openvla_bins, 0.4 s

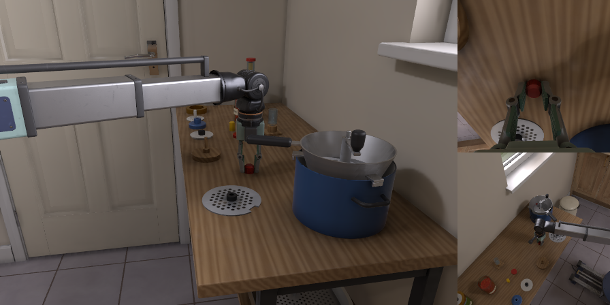R 57 38 967, 0 93 38, 100 0 -1, 27. Base. Camera 418, 0 -93 -38

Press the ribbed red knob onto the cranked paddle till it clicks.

132 100 112 128 128 128 0 128 128 128
